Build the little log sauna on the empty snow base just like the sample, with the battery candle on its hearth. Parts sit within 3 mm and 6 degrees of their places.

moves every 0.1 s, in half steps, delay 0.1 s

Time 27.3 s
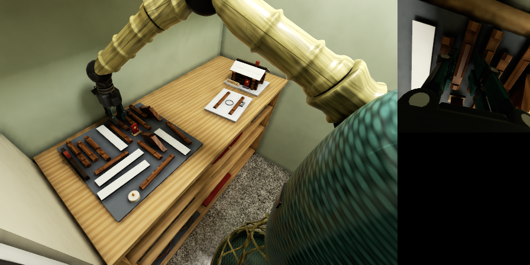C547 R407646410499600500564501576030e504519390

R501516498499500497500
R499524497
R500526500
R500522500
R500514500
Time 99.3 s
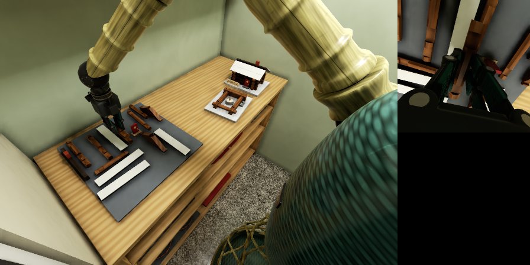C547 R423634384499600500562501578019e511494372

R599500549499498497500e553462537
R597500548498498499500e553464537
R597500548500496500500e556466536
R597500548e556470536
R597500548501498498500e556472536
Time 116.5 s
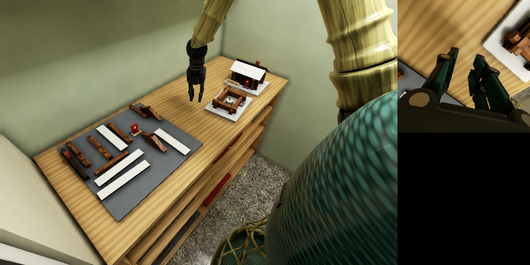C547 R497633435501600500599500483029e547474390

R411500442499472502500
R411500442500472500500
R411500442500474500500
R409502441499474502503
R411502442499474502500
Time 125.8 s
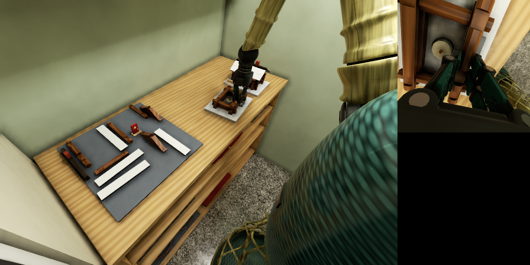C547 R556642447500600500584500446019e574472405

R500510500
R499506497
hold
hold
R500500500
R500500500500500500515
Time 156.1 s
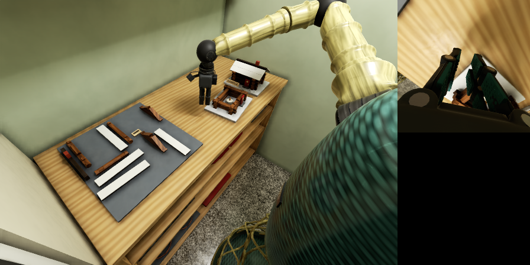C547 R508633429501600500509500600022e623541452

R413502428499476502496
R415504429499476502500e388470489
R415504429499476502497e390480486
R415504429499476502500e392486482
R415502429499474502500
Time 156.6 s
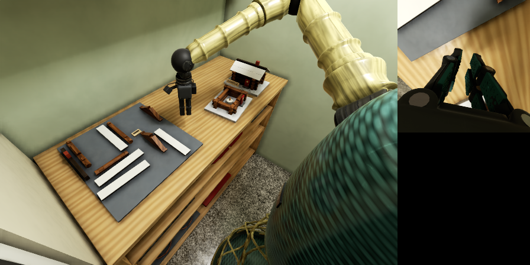C547 R485634410501600500487500599018e592531450

R415502429499474502500
R413504428499476502500e397494469
R413504428499476502503e400500466
R414504431499476502497e402504463
R414502431499476502500e406504460
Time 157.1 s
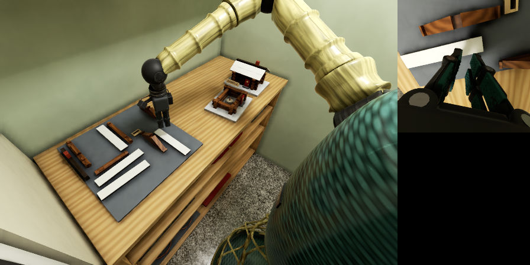C547 R462635390501600500464500593018e562529442

R415504429499476502500e408506457
R415504429499474502500e408510452
R415504429499474502496e412516452
R415504429499476502500e414518449
R416504432501476503500e419520447
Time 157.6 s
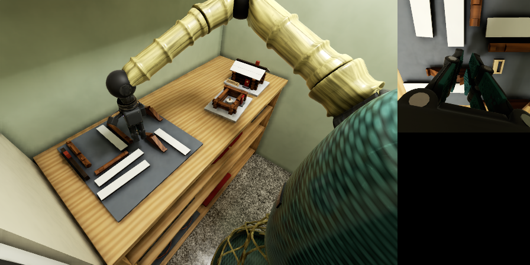C547 R439636371501600499443501582014e537531429

R421506434501478503500e425520445
R428508443499480502500e434522450
R438512450499482502500e443522454
R450520461499486502503e454524463
R464528470501490503503e465526473
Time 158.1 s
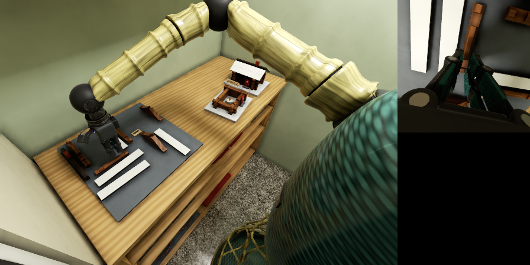C547 R419640355501600499428501570014e514538413

R477532484501494503503
R488530492499496502495
R496524498
hold
hold
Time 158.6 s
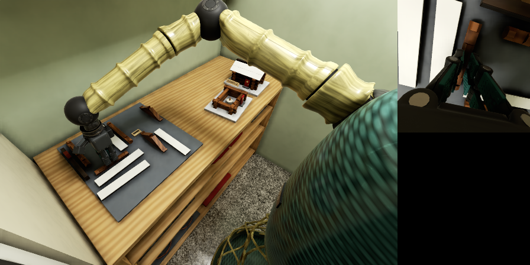C547 R416646352500600499426501567012e511542411

hold
hold
hold
R503506499502500501500
R503512499
R501514498
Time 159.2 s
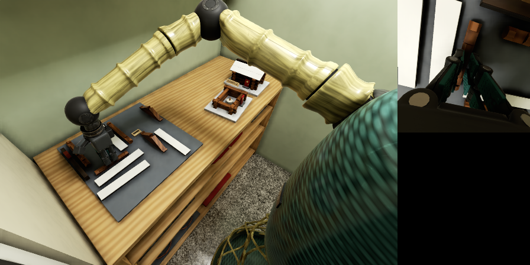C547 R416647352500600500426500567012e510542411

R498512499
R496508503
R495500504
R496490503e501504503
R497480501500500500518
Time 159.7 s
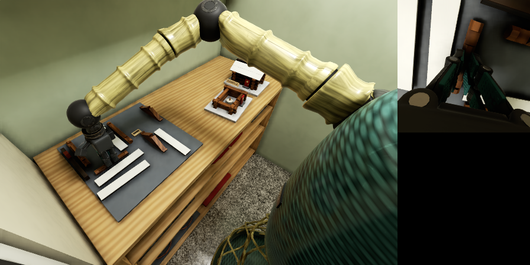C547 R416649353500600500426500567012e510543410

R500482500
hold
R500498500
hold
hold
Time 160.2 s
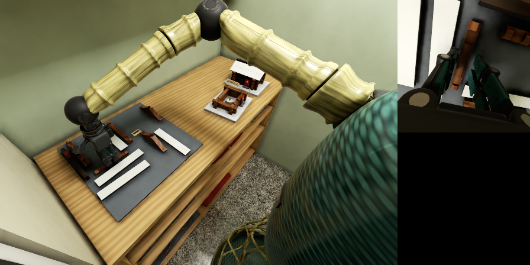C547 R416646353500600500426500567030e511542411

R500498500
hold
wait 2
R501508498500500500496
R501516498
R501524498
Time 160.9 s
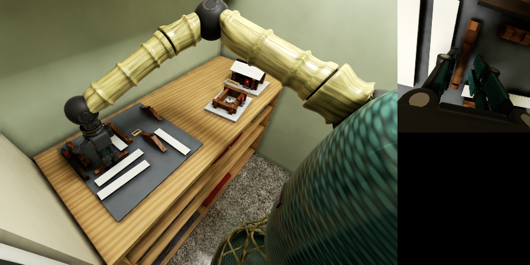C547 R416647353500600500426500567027e510543411

R500526500
R500524500
R501516498
R501508498
hold
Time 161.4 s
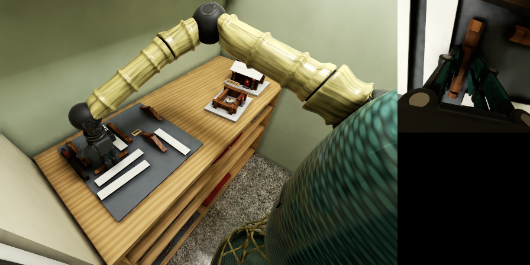C547 R416652353500600500426500567026e509545410

hold
R500500500500500500496
hold
hold
hold
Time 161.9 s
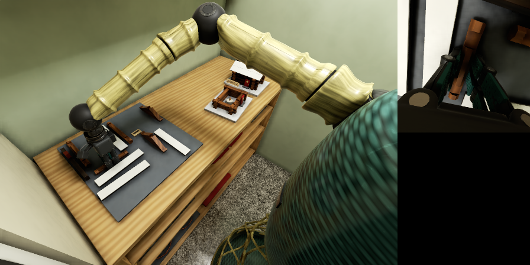C547 R416653353500600500426500567022e509545410

R500498500500500500489
hold
hold
hold
R500490500e501502503
R501474498e505490503
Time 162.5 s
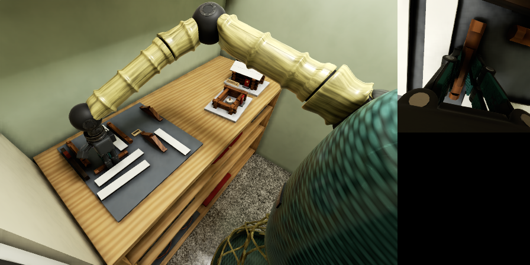C547 R416653353500600500426500567019e509545411

R505452503500502500500e512476506
R514426507500506500500e523458512
R534424522501512498500e541450526
R559444542501518498500e559454542
R579470557500524500500e574464557
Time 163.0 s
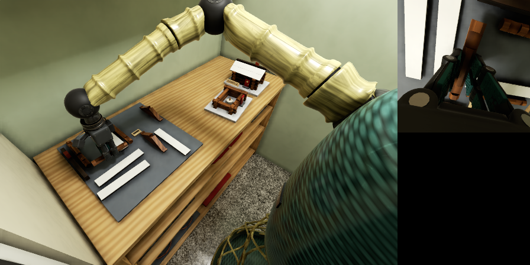C547 R419639355500600500429500571019e515537414

R588486566498528499500e581472560
R592494566499530497500e584478559
R592498566501530498500e586482556
R590500565501530498500e588484552
R592500566499530497500e591488550
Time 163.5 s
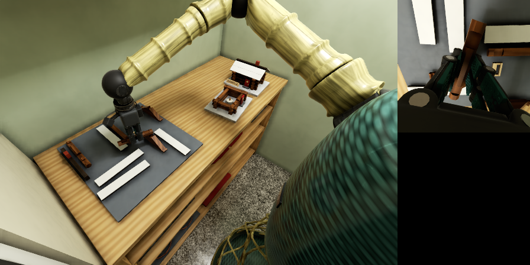C547 R442634372499600500449499586019e537529429

R591500568499530497500e595490547
R591500568501530498500e597494543
R590500565501530498500e600496541
R591500563501530498500e602500537
R590500565501530498500e606502535
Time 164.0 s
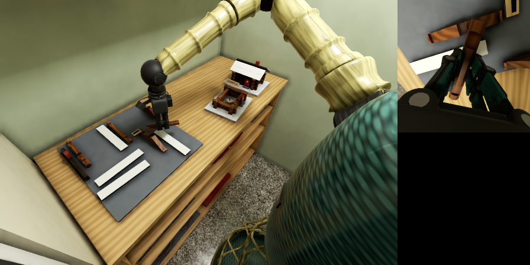C547 R469634391500600500478500598019e569527444

R592500566500530500500e610512532
R592500566500530500500e614514528
R592500566501530498500e614520523
R590500565499530497500e614528519
R590500565499530497500e619532514
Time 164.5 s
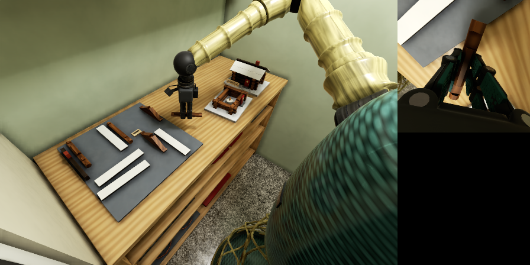C547 R491634407499600500503500600019e595530450

R590500565501530498500e622538509
R590500565501530498500e622548505
R590500565501530498500e623558498
R590500565501530498500e619568492
R586502560502528496500e612572488
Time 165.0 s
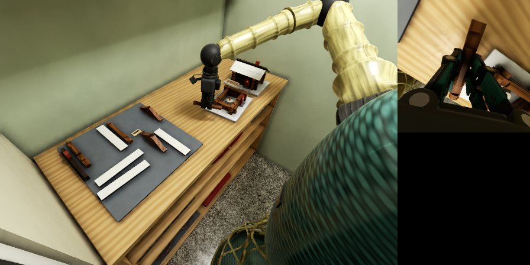C547 R518634427499600499533501594019e636547451

R575502555502526496500
R563506544501522498500
R551506536501518498500
R538508527501512498500
R522510518501508498500
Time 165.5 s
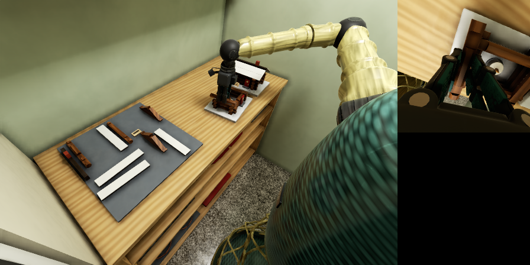C547 R536634439500600499552501585019e656564447

R509510509
R504504502
hold
hold
hold
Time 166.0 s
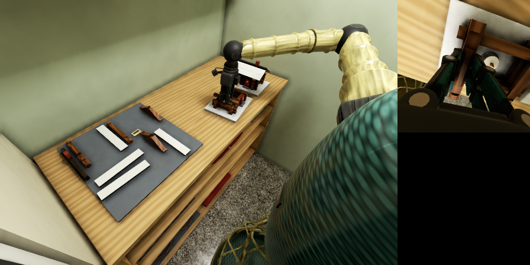C547 R538636441500600500554500584019e658566446

R498504499
R498510499
R498514499500502500500
R500516500
R501516498
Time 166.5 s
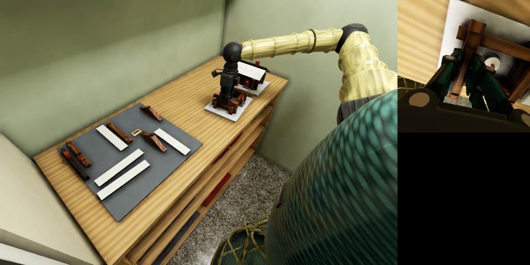C547 R538638441500600500554500584019e657565446

R501512498
hold
hold
R499500497
hold
R501500498500498500515
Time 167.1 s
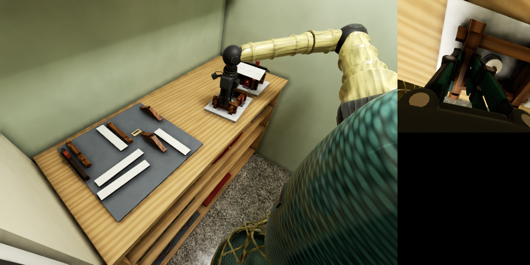C547 R538641441500600500555500584019e657566446

R501498498500498500506
hold
hold
R498498499
R498482499
